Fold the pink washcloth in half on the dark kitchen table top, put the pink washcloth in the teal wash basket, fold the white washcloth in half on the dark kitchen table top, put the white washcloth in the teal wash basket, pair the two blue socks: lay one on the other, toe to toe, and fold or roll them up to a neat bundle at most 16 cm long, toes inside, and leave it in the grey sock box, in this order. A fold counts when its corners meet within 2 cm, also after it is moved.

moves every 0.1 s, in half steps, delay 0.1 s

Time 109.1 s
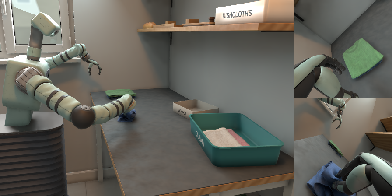C514 R468610600497585553495447585003t513524605i518539605m503539606e435582495 L404576731500600500411500454056t512495605i518426605m504426605e315562716

hold
hold
hold
R499498502
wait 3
Rt500503500i500501500m501500500
Rt499500500i500508502m500508501
Rt500497500i500516502m500513501
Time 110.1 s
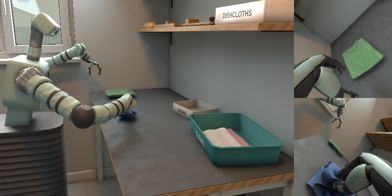C514 R468610600497585553495447585003t513524605i518539605m504540606e436582495 L403576731500600500411500454056t512495605i518426605m504426605e315562716

Ri500515501m500515500
Rt500497499i499515499m500511499
Ri500509499m500508499
Rt500499500
Rm500503500
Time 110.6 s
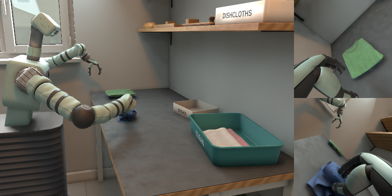C514 R468610600497585552495447585024t513521604i518558605m503557605e436582495 L403576731500600500411500454056t512495605i518426605m504426605e315562716

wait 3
R498496496
hold
R498496499
R498496499
R498496496
R499496486
